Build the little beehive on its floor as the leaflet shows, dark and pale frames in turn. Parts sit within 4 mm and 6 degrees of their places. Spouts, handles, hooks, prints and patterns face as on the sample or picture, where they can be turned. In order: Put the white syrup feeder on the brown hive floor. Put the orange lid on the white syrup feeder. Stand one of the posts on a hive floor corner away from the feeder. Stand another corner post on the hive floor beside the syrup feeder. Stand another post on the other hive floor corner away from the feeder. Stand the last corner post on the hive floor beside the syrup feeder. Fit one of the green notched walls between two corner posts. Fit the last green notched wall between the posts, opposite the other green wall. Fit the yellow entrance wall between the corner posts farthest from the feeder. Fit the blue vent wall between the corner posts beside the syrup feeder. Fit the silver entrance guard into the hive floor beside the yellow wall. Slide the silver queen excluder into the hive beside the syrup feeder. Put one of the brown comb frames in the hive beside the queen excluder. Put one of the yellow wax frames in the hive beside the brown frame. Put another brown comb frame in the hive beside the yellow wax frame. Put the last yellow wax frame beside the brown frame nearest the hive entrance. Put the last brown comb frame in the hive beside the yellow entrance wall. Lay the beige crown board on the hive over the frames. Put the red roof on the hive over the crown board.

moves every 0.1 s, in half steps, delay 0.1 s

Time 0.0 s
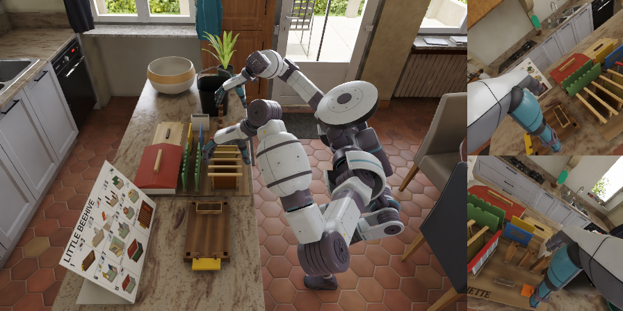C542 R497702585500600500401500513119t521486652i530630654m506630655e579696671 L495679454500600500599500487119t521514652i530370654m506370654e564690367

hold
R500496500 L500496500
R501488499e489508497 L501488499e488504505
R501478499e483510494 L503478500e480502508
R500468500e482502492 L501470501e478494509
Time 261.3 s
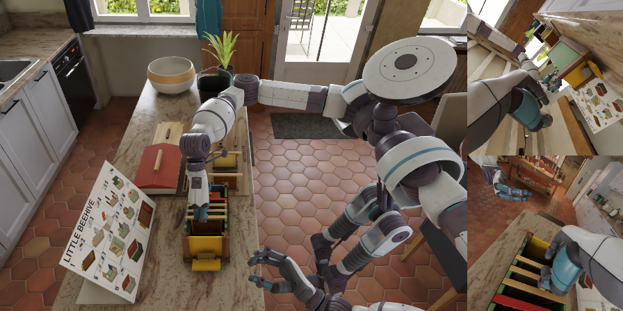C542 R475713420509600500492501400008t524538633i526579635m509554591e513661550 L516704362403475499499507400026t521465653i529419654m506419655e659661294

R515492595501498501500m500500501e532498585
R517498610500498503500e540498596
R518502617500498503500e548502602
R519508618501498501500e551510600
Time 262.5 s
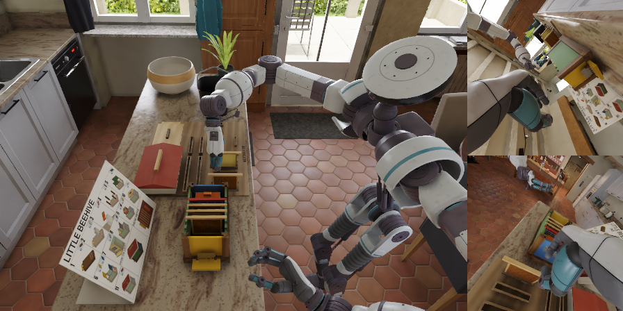C542 R484714486502600500495500400008t524538633i526579635m509554593e545663604 L516704362403475499499507400026t521465653i529419654m506419655e659661294

R517514615500498503500e577502560
R518522611e574504554
R515522595
R511524571
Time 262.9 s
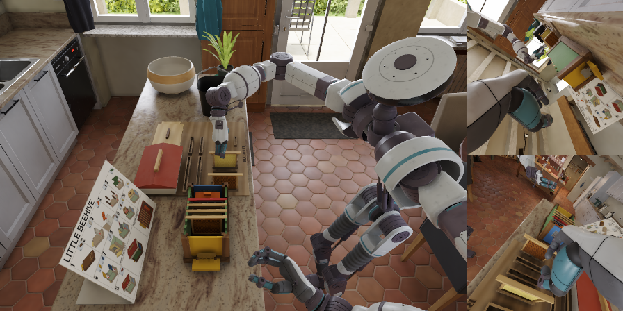C542 R488718509500600499496499400008t524538633i526579635m509554593e562664617 L516704362403475499499507400026t521465653i529419654m506419655e659661294

R505528541
R501524518
R500516503
hold
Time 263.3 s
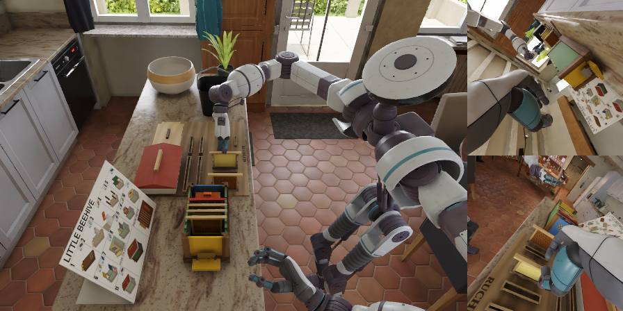C542 R489723520500600499496499400008t524538633i526579635m509554593e569666621 L516704362403475499499507400026t521465653i529419654m506419655e659661294

hold
hold
R500510500
R501522499t500502500i500498500
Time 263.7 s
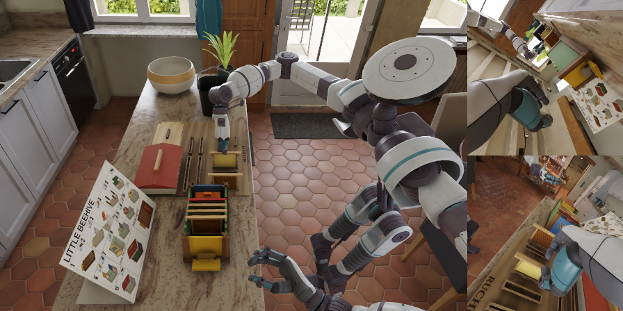C542 R489723520500600500496500400008t524538633i526579635m509554593e568666621 L516704362403475499499507400026t521465653i529419654m506419655e659661294

R501528499501498501500t500505500i500495500
R500522500
R500514500t500504500i500495500
R500508500i500495500
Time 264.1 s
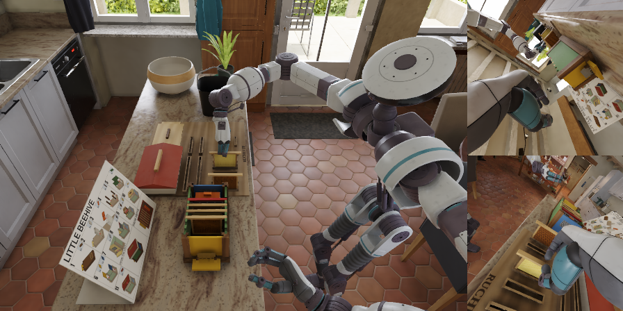C542 R489728520500600500497500400002t524542633i527575635m509554593e568667621 L516704362403475499499507400026t521465653i529419654m506419655e659661294

Rt500503500i500495500
Rt500503500i501495500
Rt500500499i500499499
Rt501502498i501497498m500500499
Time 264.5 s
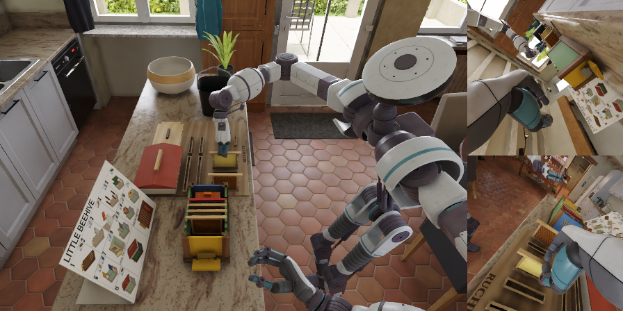C542 R489729520500600500497500400000t524543634i527570636m509554593e568667621 L516704362403475499499507400026t521465653i529419654m506419655e659661294

Rt501504497i501496497m500500496
Rt501505497i501495497
R500494500m500500496
R501484499t501506498m500500496
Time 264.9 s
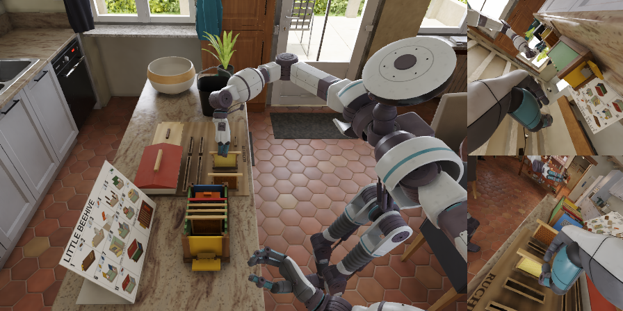C542 R489729520500600500497500400000t524543633i527570635m509554589e568667621 L516704362403475499499507400026t521465653i529419654m506419655e659661294

R501472499i501494498m500500496
R500460500m500500496
R500446497e501480501
R499432493i501495497m500500496
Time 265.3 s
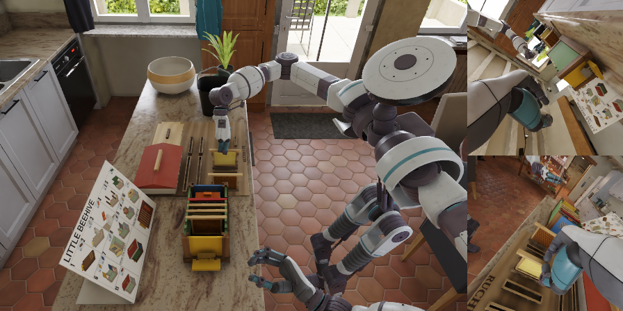C542 R489724520500600500497500400000t524543634i527569636m509554584e568666621 L516704362403475499499507400026t521465653i529419654m506419655e659661294

R496422484
R498428477499500499500
R494430467m500501498
R493434460
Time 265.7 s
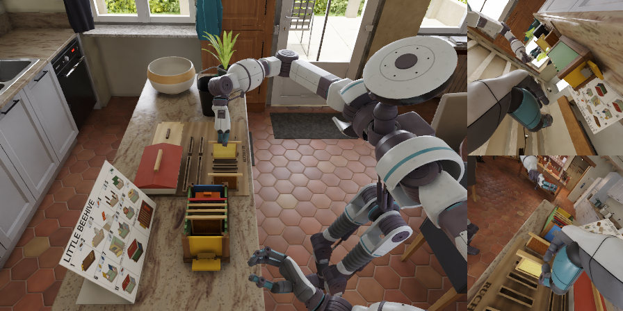C542 R489709517500600500497500400000t524543634i528569636m509554581e566662620 L516704362403475499499507400026t521465653i529419654m506419655e659661294

R492440450e460476474
R492450442
R491458435
R490464427
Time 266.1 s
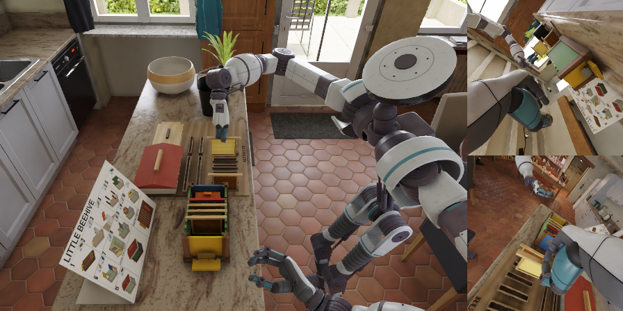C542 R488696506500600500497500400000t524543634i528569636m509555579e557658614 L516704362403475499499507400026t521465653i529419654m506419655e659661294

R486470420
R487476412501502501500e440482447
R486482402e437478441
R486484393500500500500e435482435
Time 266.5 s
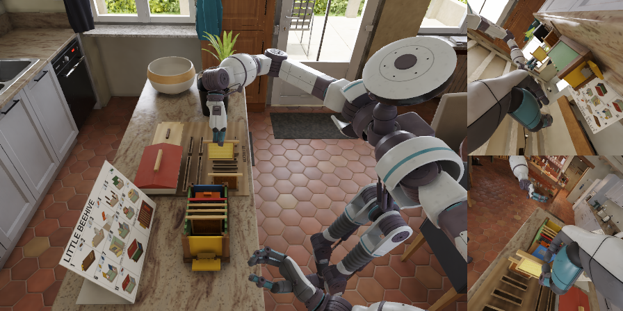C542 R486691491500600500497500400000t524543634i528569636m509555579e548656606 L516704362403475499499507400026t521465653i529419654m506419655e659661294

R486488390e432486427
R485488389e435482421
R485488389
R485490389
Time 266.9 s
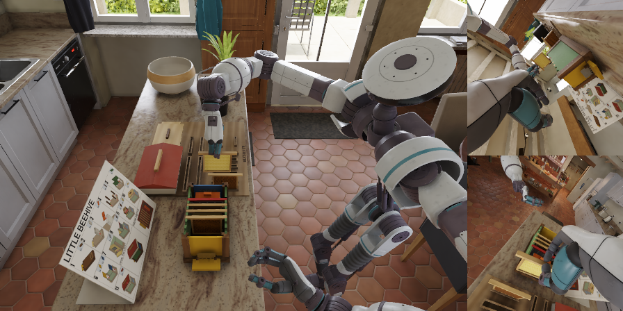C542 R483688469501600501497501400000t524543634i528569636m509555579e534652591 L516704362403475499499507400026t521465653i529419654m506419655e659661294

R485490389e444484410
R483488388
R483488388500500503500
R485494389e457486403
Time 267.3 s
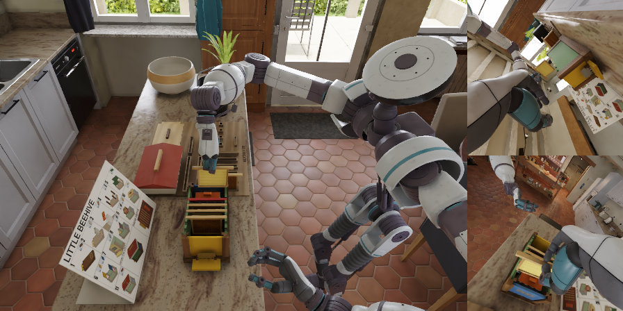C542 R480685446501600501497501400000t524543634i528569636m509555579e523648573 L516704362403475499499507400026t521465653i529419654m506419655e659661294

R485498392e463484404
R484502395e467490405
R485514407e472500417
R489524426499502501500
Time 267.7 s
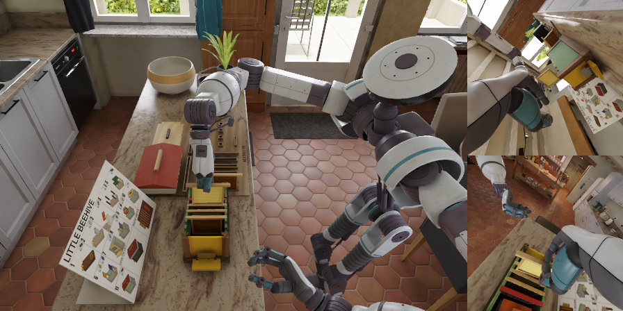C542 R477685424500600501497501400000t524543634i528569636m509555579e515646552 L516704362403475499499507400026t521465653i529419654m506419655e659661294

R491528452
R495526477
R500522494
R501512501
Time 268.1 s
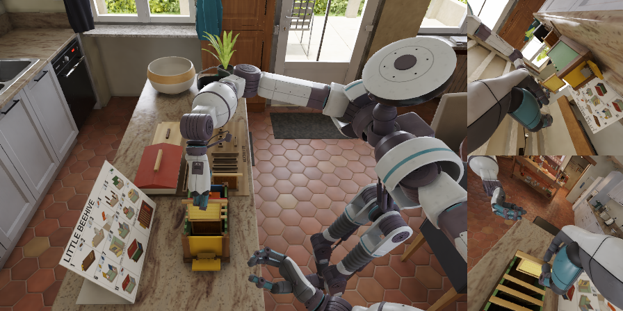C542 R475690412500600501496501400000t524543634i528569636m509555579e512648542 L516704362403475499499507400026t521465653i529419654m506419655e659661294

hold
hold
hold
R497500500503502497500
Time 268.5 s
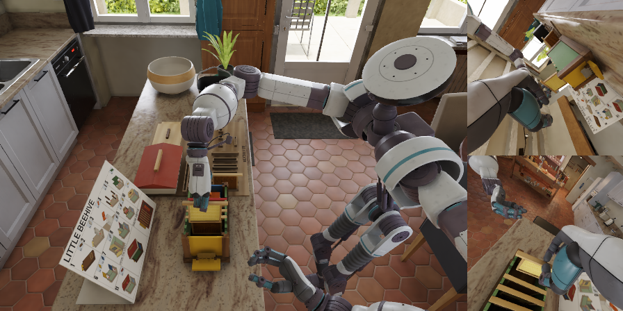C542 R475691412500600501496501400000t524543634i528569636m509555579e512649543 L516704362403475499499507400026t521465653i529419654m506419655e659661294

R497500500503504494500
R497498500503506492500
R497500500503506492500
R497506500
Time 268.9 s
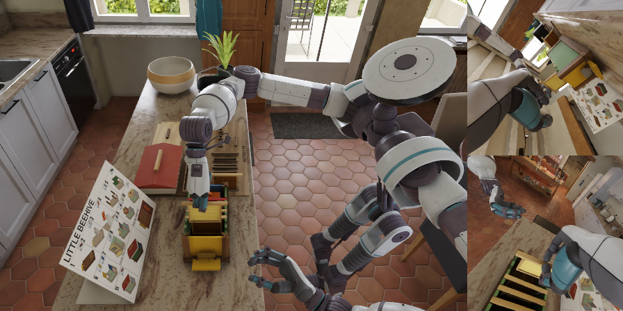C542 R475691412503600502494503400000t524543634i528569636m509555579e512648541 L516704362403475499499507400026t521465653i529419654m506419655e659661294

R500514500
R501522499
R500528500e500508500
R500540500e500512500
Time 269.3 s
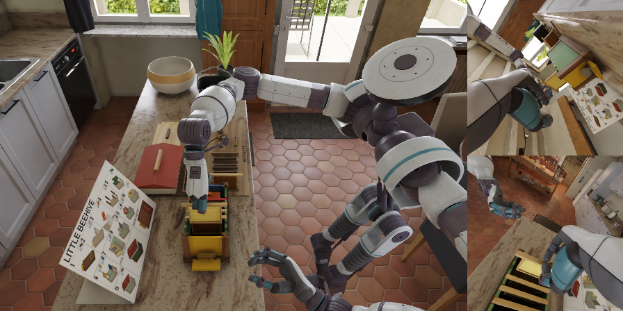C542 R475694412505600503492504400000t524543634i528569636m509555579e511650541 L516704362403475499499507400026t521465653i529419654m506419655e659661294

R500550500e500520503
R501562499e497532503
R500566500e497534503
R499562501e499530501
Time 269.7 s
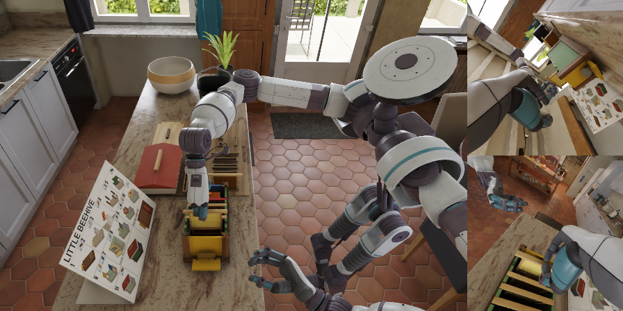C542 R475703412505600503492504400000t524543634i528569636m509555579e511654541 L516704362403475499499507400026t521465653i529419654m506419655e659661294

R499552501
R500538500
R501526499
hold
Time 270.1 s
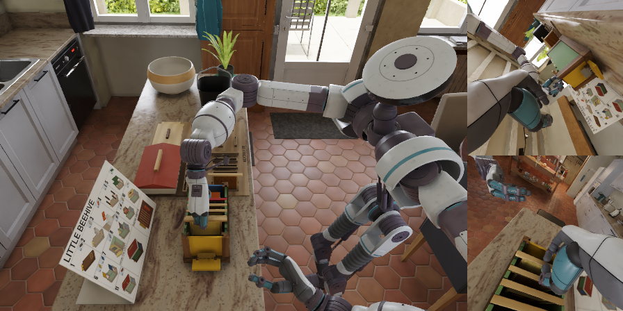C542 R474714412505600503492504400000t524543634i528569636m509555579e511659541 L516704362403475499499507400026t521465653i529419654m506419655e659661294

R500502500
hold
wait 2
R500504500
R499506501
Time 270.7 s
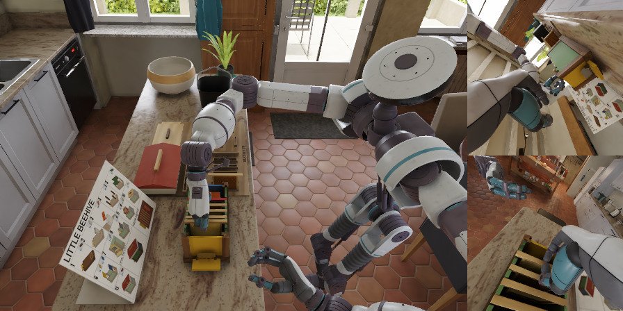C542 R475716412505600503492504400000t524543634i528569636m509555579e511660541 L516704362403475499499507400026t521465653i529419654m506419655e659661294

R499508501
R500508500
R500510500t502507497m500501499
R500510500
